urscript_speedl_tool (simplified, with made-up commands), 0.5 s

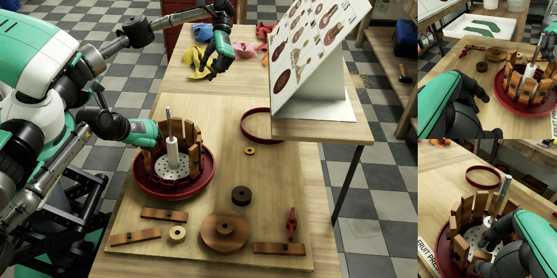R -183 648 728, -13 92 38, 95 0 32, 18, tips 14 28 125, 23 60 126, 6 62 125, -10 43 56, -22 41 51. L -12 586 990, -51 81 -29, -49 0 87, 28, tips 15 -17 124, 15 -77 126, 6 -43 74, -10 -40 66, -22 -39 60. Base. Camera 826, -1 66 75, 100 1 0

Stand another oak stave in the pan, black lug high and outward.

right: speedl(in_tool([0.011, -0.039, -0.034, 0.03, 0.02, 0.03]), a=5)
right: rq_move(176)
right: set_thumb([0.002, 0.000, 0.000])
right: set_index([0.000, 0.006, 0.000])
right: set_middle([0.000, 0.005, 0.000])
right: set_ring([0.000, -0.006, 0.015])
right: set_little([0.001, -0.002, 0.015])
left: speedl(in_tool([0.000, 0.000, 0.000, 0.00, 0.00, 0.00]), a=5)
left: rq_move(181)
left: set_thumb([0.000, 0.000, 0.000])
left: set_index([0.000, 0.000, 0.000])
left: set_middle([0.000, 0.000, 0.000])
left: set_ring([0.000, 0.000, 0.000])
left: set_little([0.000, 0.000, 0.000])
set_base([0.000, 0.000, 0.000])
